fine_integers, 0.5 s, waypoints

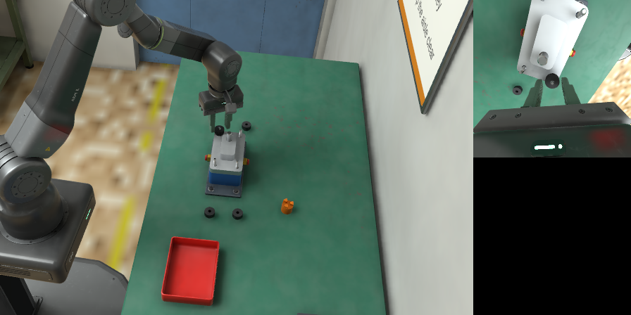R 465 350 111, 0 0 -100, -87 -49 0, 35. Base. Camera 591 -696 1175, -4 66 -75, 99 14 6
46532,35036,11123,27127,-15836,37,3463,0,0,0

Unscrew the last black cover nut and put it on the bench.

46541,34948,10501,18949,-25074,5,3463,1,4,0
